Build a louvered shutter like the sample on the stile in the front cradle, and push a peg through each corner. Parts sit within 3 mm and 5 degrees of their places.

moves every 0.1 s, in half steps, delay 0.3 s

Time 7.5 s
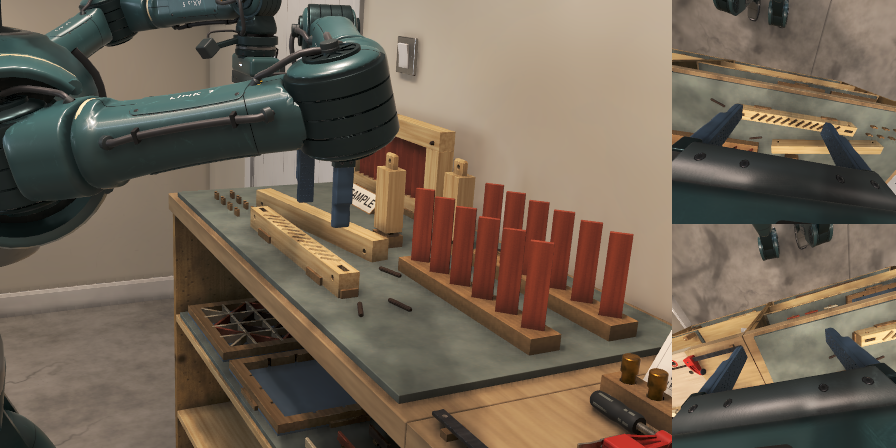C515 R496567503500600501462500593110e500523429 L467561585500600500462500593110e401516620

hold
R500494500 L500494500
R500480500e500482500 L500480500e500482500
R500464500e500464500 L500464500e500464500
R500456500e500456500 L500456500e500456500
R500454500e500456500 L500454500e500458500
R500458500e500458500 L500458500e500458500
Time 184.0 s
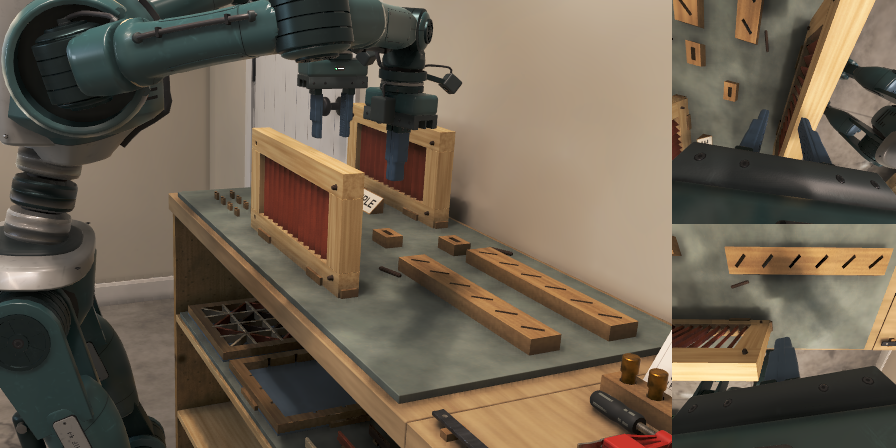C515 R521566554499600500570501428000e488509483 L503566607500600499412500452042e457501665

R432482424500446500500 L538600477498482498500
R430480422500450500500 L538602471498482498500
R433478418500456500500 L534600472498486498500
R440480421500466500500 L527596478498490498497
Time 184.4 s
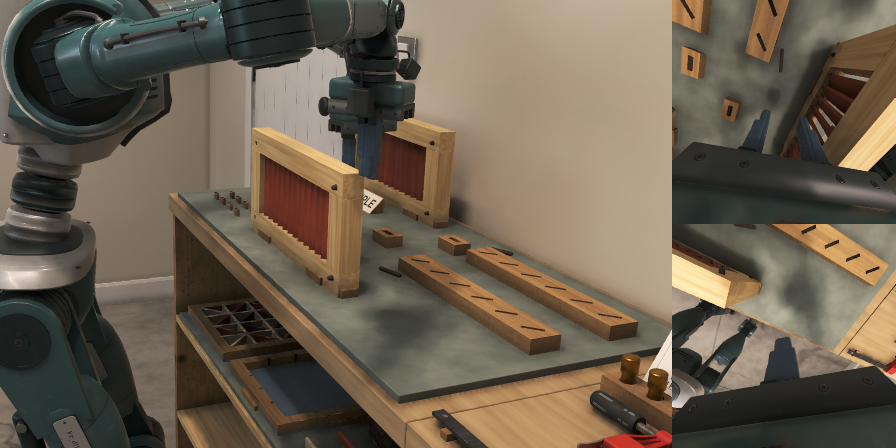C515 R508562536501600500593500464000e476510464 L513586603501600498419500442038e465513657

R452484437498480502500 L518582486498494498497
R468490455498492502500 L509558493500496498497
R483494477 L502532498
R495498493 L500510500
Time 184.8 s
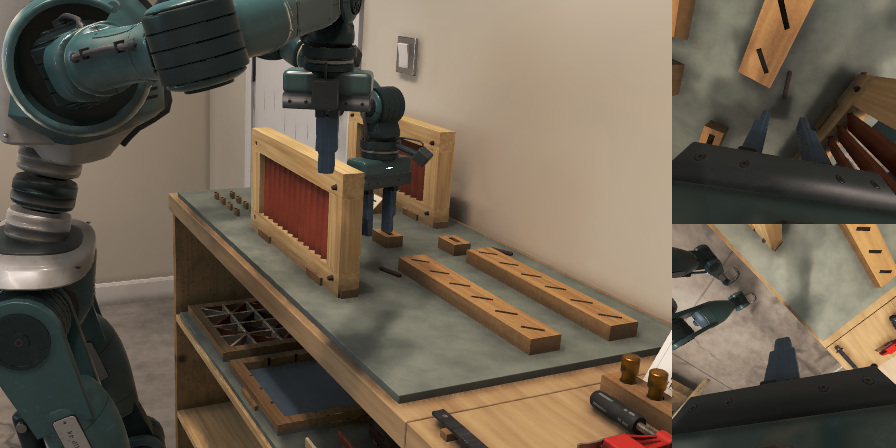C515 R494557518502600501600498493000e460515450 L520607598502600497425500434035e469526648

hold
hold
hold
hold
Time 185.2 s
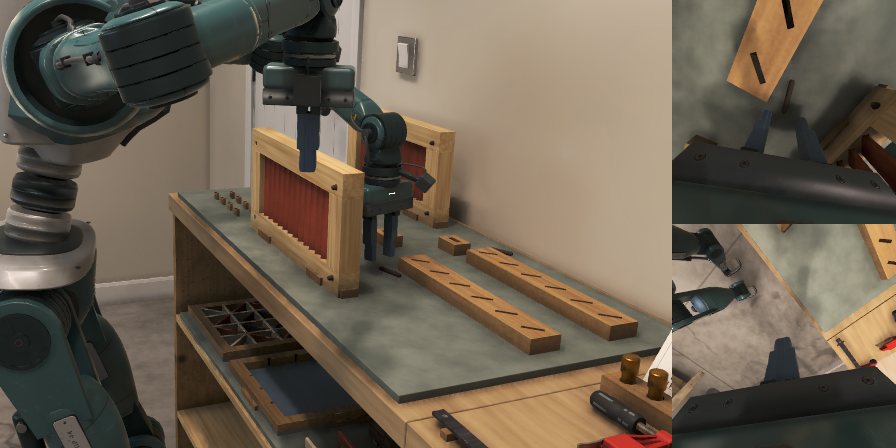C515 R491556514501600501600499495000e457517448 L521613597503600498426501433035e469529647

hold
L500510500500502502485
L500522500
L500522500498502500500
L500518500
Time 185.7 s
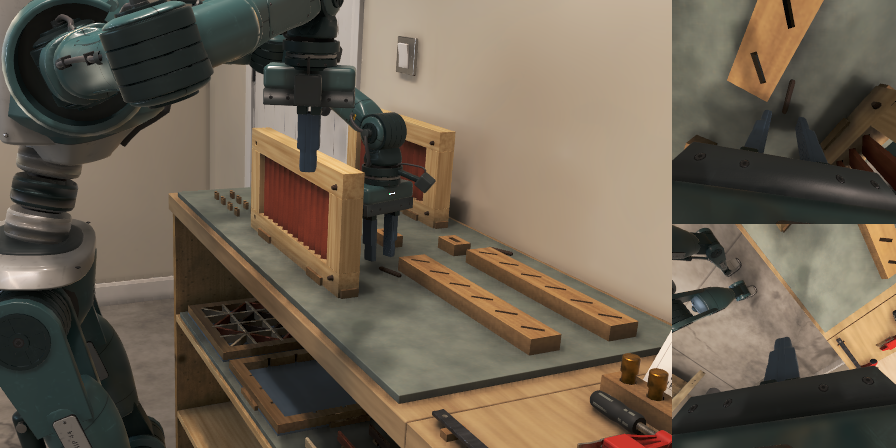C515 R491556514501600500600499495000e457516448 L521614597503600497425500434029e469529647

L500514500500500500500
L500512500
L500508500
L498506500500500500480
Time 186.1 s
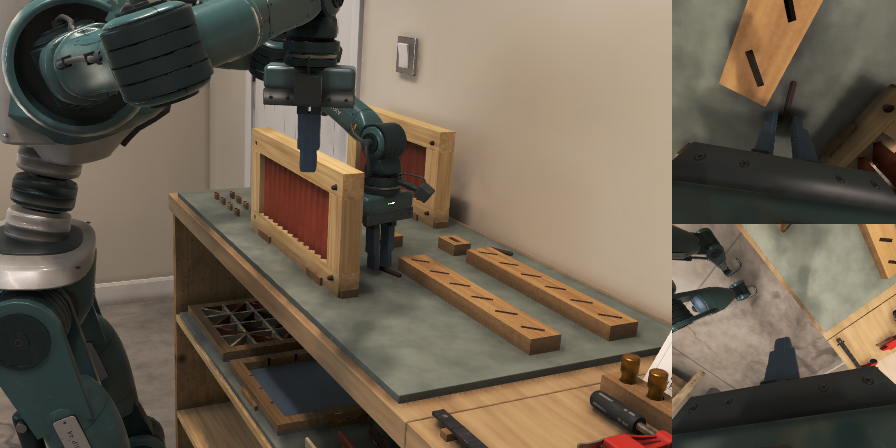C515 R491556514501600500600499495000e457516448 L521618597503600497425500434020e469532646

hold
hold
hold
hold
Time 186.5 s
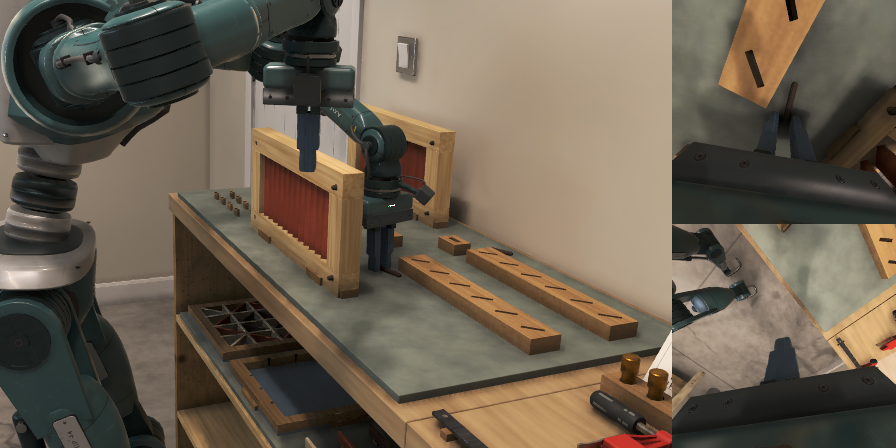C515 R491556514501600500600499495000e457516448 L522618598503600497425501434008e469532646

hold
hold
L498484500
L498458500
L502434502e498454514
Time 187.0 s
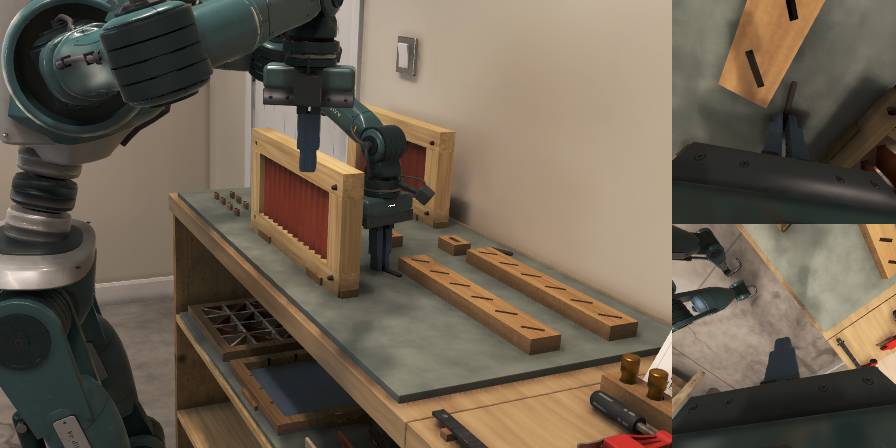C515 R491556514501600500600499495000e457516448 L521618598503600497425500434006e469532646

R499500504 L497424506498498500500e493448521
R498500528500498500500e520484515 L490412513492490501500e484448540
R498500558500496500510 L481408524483482504500e478452557
R496500586500492500500 L468412540479478505500
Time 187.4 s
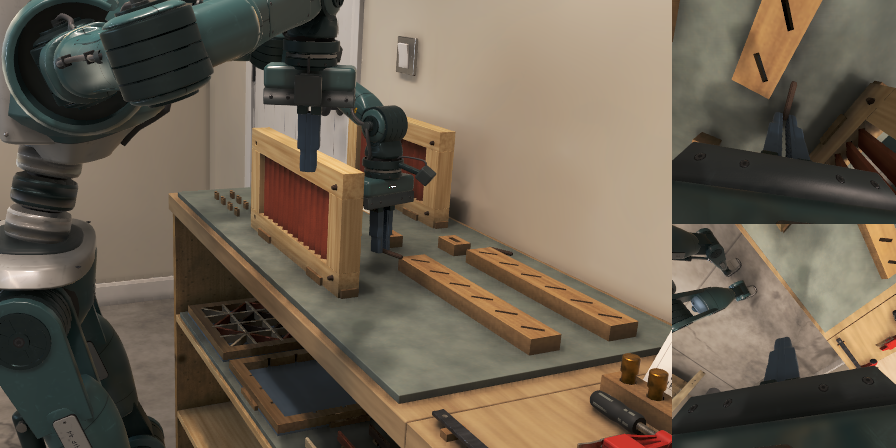C515 R491556514501600500600499495000e458516448 L521605598503600496425500434006e469524649

R493502604500488500521 L455422548477474507500
R495500610500486500500 L446430551475470507500
R495500610500484500516e570464589 L441432548473468506500
R495500608502480500500e561470595 L436430539471466508500
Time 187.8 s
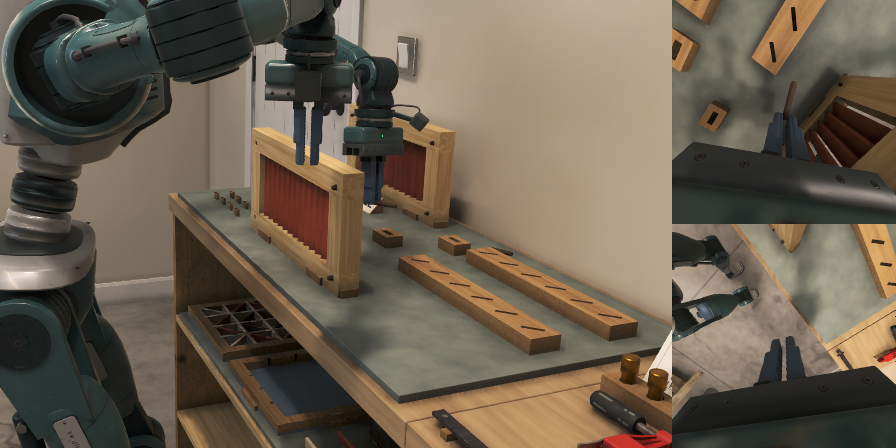C515 R490556531501600500600499501016e471509459 L514587606502598482438487423006e460514666

R495500608502478500514e555476601 L433428531469464508500
R495502610502480500500e548482606 L430428526467464507500
R495504610500480500514e540488607 L428432524466464509500
R495504610500478500500e531492609 L422440525468462510500
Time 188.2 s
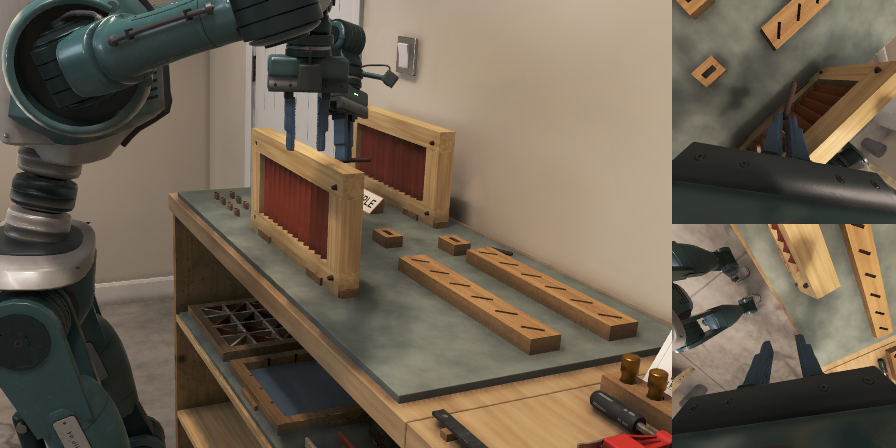C515 R489556556501600500599499516041e485502481 L500571614505592461460466414006e442510686

R495504606500480500503e521496606 L415454526469462508500
R495508606502482500500e514500605 L413474532469464508500
R495510610502482500500 L410494538469466508500
R495514608502484498500 L412514540471468506500
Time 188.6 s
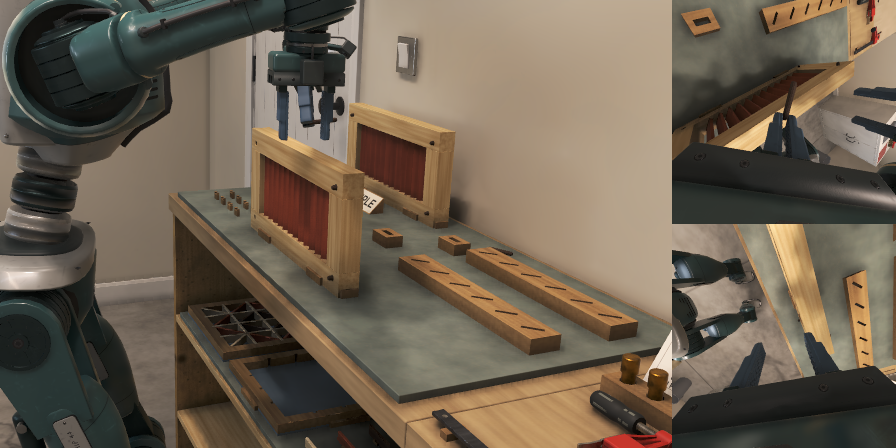C515 R487557580500600500595500531056e492500505 L483558620515581443487444418006e416513700

R496520602500488498500 L413530542473468506500
R497524578500494500500 L419542543475470507500
R499528550 L425550546479474507500
R501518520 L432554549483480506500e373544444
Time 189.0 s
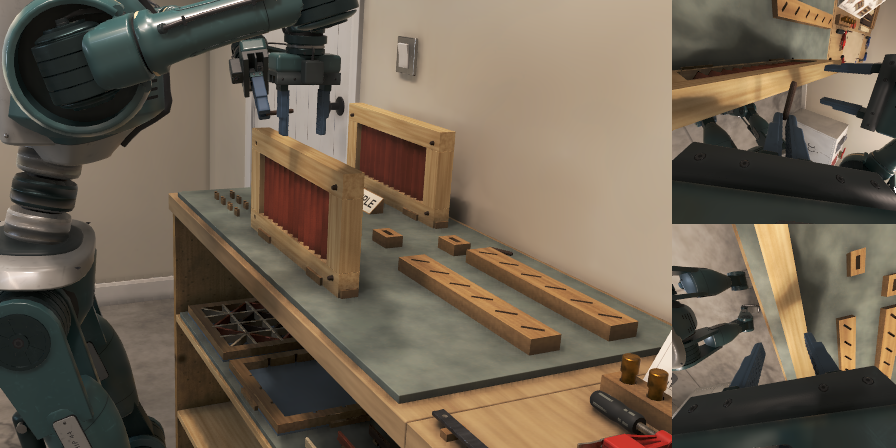C515 R485561604500600500591500542056e492503529 L463559628528567431510426433006e382526703

R501506504502500498500 L442556550487486504500
R502500500 L467546546494492501500
L491534537
L503518521
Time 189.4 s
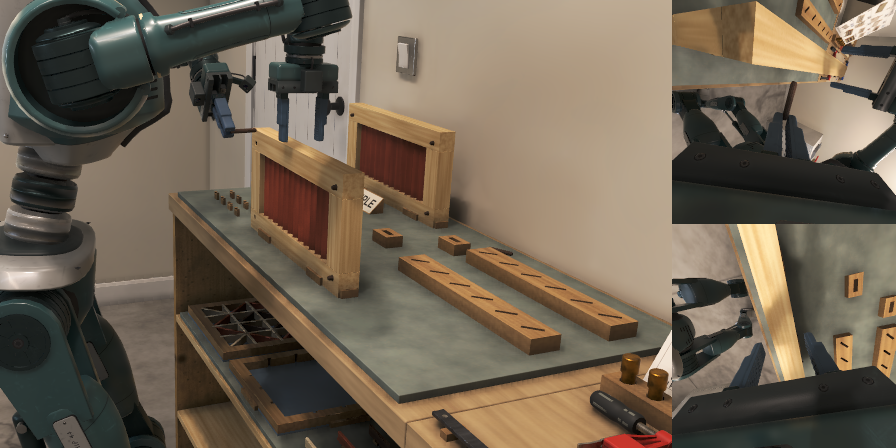C515 R485564611500600500590500543056e491505536 L448571638538557427522418447006e353536691

L503506506
hold
hold
hold
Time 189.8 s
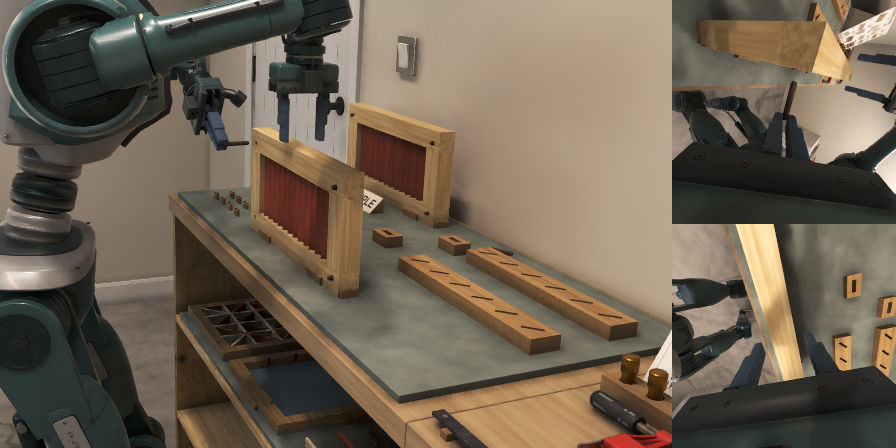C515 R485564611500600501590500543056e491505536 L447575643538557427523418448006e351536690

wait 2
R500516502500500500497 L510500499
R500532502 L518500501
R500538502498502500493
R500532500 L504500501
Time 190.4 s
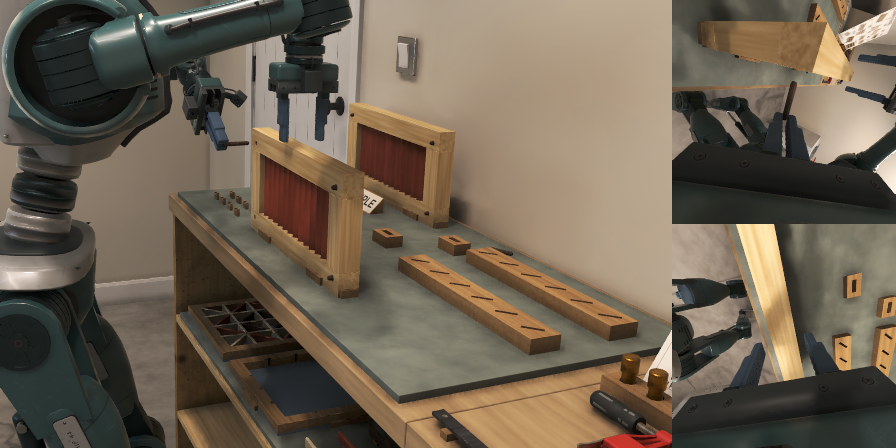C515 R485565611500600501590500543055e491506536 L447575643538557427523418448006e352536691

R500520500500500500500
R500506500
hold
R500498500500500500460
